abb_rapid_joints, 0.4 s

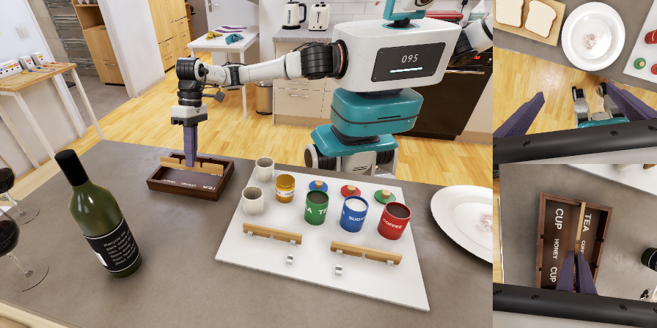R joints 116 130 -90 108 -101 94 -89, 211 -658 981, 31 -14 -94, 85 -40 34, 5. L joints 142 26 -113 86 -45 97 -127, 421 131 1204, 0 0 -100, 0 -100 0, 128. Torso joints 363. Base. Camera 866 -566 1445, -79 9 -60, 14 99 -5
T_ROB_R: MoveAbsJ [115.9,129.8,-90.4,108.3,-100.6,93.6,-88.6], vmax, fine, tool0;
T_ROB_R: g_MoveTo 5.0;
T_ROB_L: MoveAbsJ [142.3,25.7,-113.1,85.7,-44.7,97.4,-126.9], vmax, fine, tool0;
T_ROB_L: g_MoveTo 128.0;
Set_torso [363.1];
Set_base [0.0,0.0,0.0];

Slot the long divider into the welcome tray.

T_ROB_R: MoveAbsJ [115.2,128.9,-90.6,107.6,-100.4,94.2,-88.6], vmax, fine, tool0;
T_ROB_R: g_MoveTo 0.0;
T_ROB_L: MoveAbsJ [142.3,25.7,-113.1,85.6,-44.7,97.4,-126.9], vmax, fine, tool0;
